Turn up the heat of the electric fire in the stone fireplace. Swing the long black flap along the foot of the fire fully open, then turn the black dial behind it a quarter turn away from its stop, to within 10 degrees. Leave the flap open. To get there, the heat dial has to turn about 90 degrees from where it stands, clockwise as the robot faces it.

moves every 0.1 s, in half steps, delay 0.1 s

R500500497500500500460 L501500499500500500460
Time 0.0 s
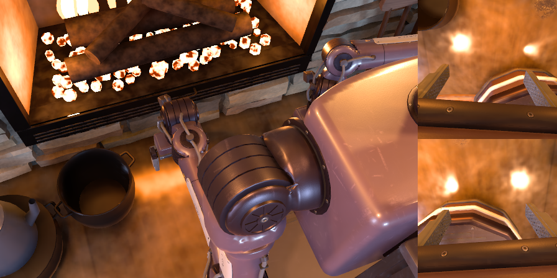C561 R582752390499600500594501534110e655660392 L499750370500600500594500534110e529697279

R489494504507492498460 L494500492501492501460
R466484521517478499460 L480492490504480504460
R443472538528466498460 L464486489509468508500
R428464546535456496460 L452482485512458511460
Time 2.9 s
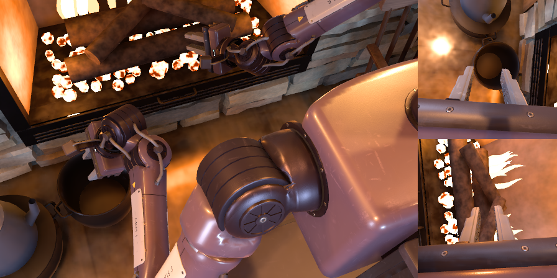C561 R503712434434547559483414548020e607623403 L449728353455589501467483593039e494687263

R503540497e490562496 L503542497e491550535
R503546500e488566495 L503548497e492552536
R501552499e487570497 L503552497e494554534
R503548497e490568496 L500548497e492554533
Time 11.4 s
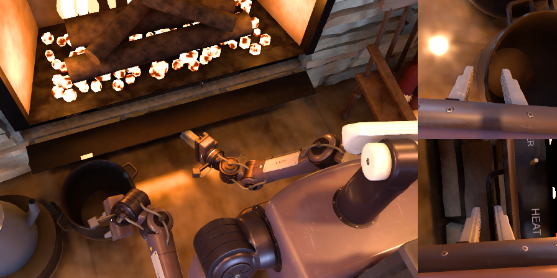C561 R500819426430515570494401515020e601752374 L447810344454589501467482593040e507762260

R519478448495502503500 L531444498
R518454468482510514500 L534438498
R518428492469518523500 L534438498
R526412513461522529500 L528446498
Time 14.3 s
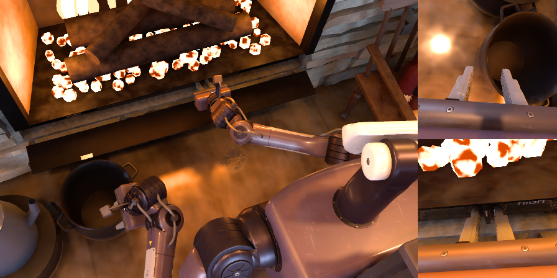C561 R514798464469544584594500534020e610753377 L457790344455589501467482593040e488750255

hold
R504498501501502501500
R504498501499506510500e477494496
R504496501496512523500
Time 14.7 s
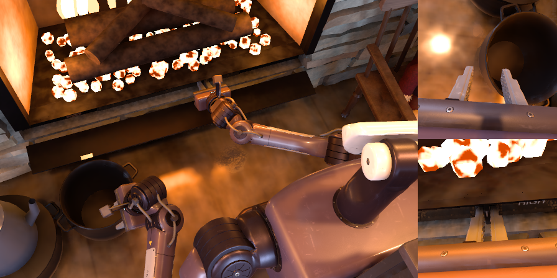C561 R514798464469544584594503533008e610753377 L457790344455589501467482593040e488750255

R504496501494520537500
R504496501492528549500
R504496501491530553500
R506496500491528556500
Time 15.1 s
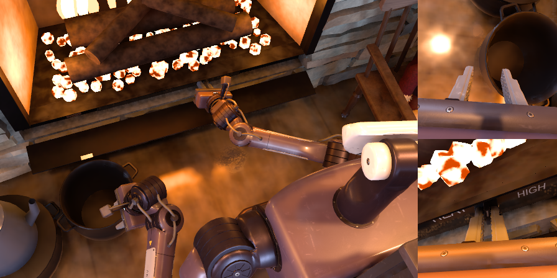C561 R514798464467540586591536518010e608756372 L457790344455589501467482593040e488750255

R506496500491528556500
R506496500489528555500e458494479
R506496500489526555500
R506496500488524556500
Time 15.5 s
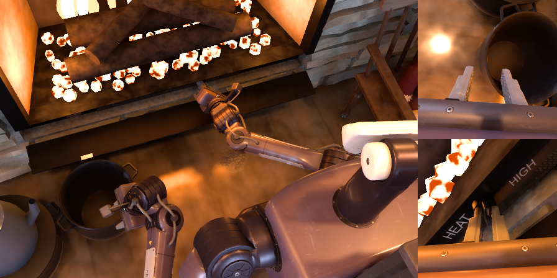C561 R514798465466533588570571501011e605758367 L457790344455589501467482593040e488750255

R507496498485524556500
R507494498486524555500e464486495
R505494497486524555500e471482506
R505494497486520552500e472484507
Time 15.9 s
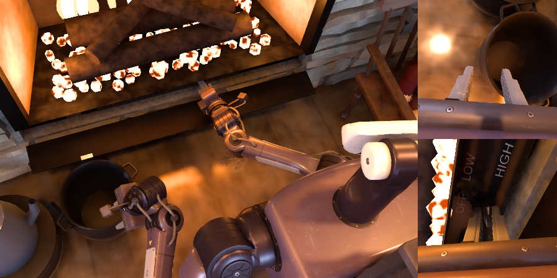C561 R514798465466526590533593485012e602759364 L457790344455589501467482593040e488750255

R507494495488516543500
R508494497491512532500e472486502
R507494495494508516500e476484506
hold
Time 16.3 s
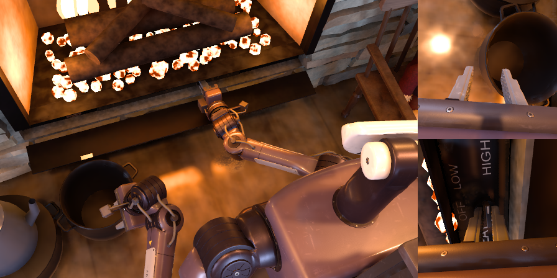C561 R514798465466523591508597479011e601758364 L457790344455589501467482593040e488750255

hold
R507494495497504497519
R508494494
hold
R509492490
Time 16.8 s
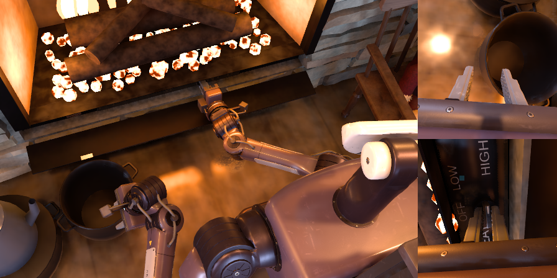C561 R514798465466523591508597478011e601758364 L457790344455589501467482593040e488750254

R511488478
R512492465
R521482446
R527466430 L501502499
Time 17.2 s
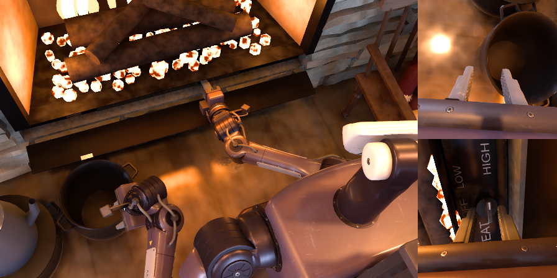C561 R517796459467525591508597477030e607763359 L457790344455589501467482593040e488750255

R525446426e541522475
R524432433e536516484
R521434443e523510486 L500500497
R516446455e512506489
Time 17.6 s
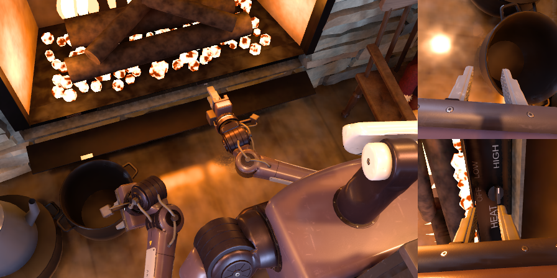C561 R522784444467525591508597476030e617768354 L457791344455589501467482593040e488750255

R510470474
hold
hold
R500498500
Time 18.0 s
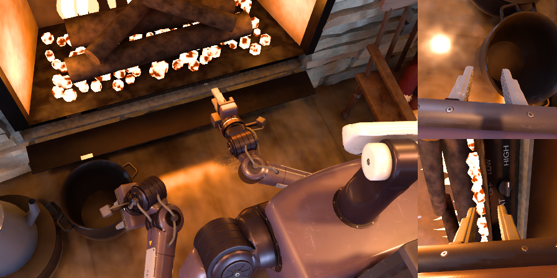C561 R524779440467525591508597477030e618768353 L457790344455589501467482593040e488750255

hold
hold
hold
hold
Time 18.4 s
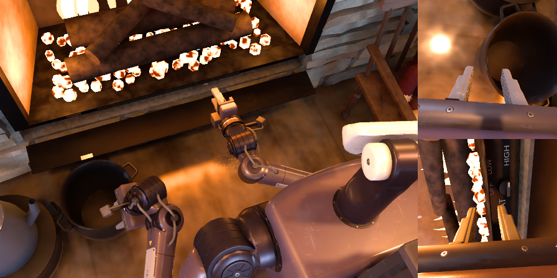C561 R523778440468525591508597477030e618768353 L457790344455589501467482593040e488750255

hold
hold
hold
hold
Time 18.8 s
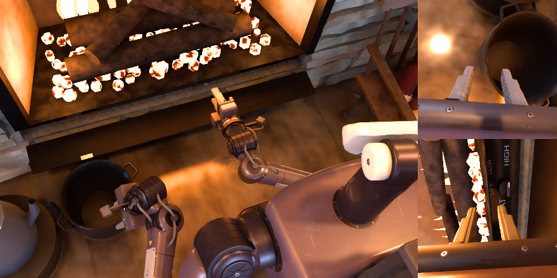C561 R523778440468525591508597477030e618768353 L457790344455589501467482593040e488750255

done
